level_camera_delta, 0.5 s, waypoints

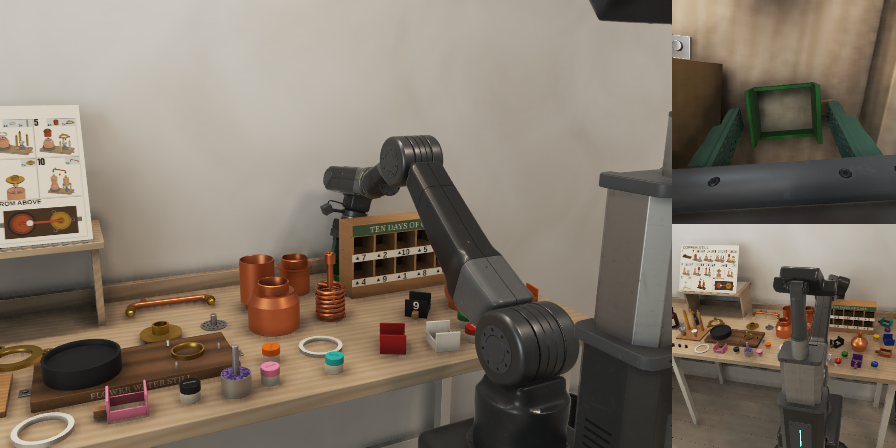R 17 469 1496, -21 97 -15, -58 0 82, 75. Base. Camera 506, 0 23 97, 100 0 0

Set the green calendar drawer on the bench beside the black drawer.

R499501500501500500479 B500500500
